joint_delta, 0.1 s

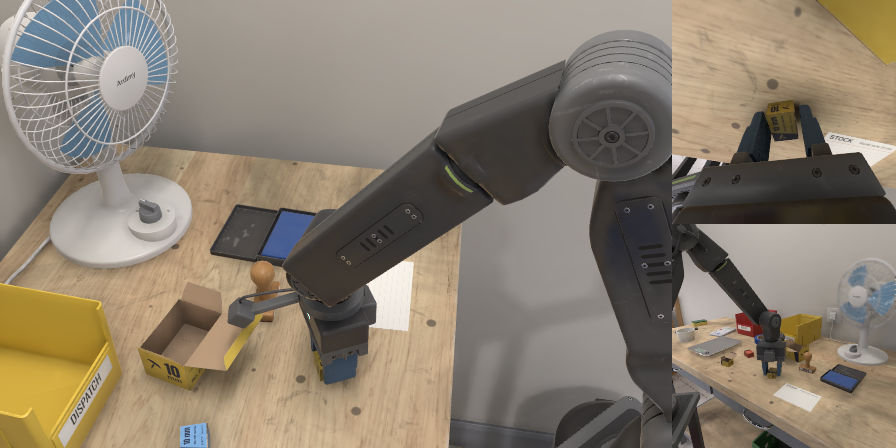R joints -34 21 121 0 38 -40, 326 161 22, 0 0 -100, 96 -28 0, 38. Camera -88 435 664, 62 -42 -66, -57 -82 -1

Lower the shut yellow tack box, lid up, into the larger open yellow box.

R500500500500500499497
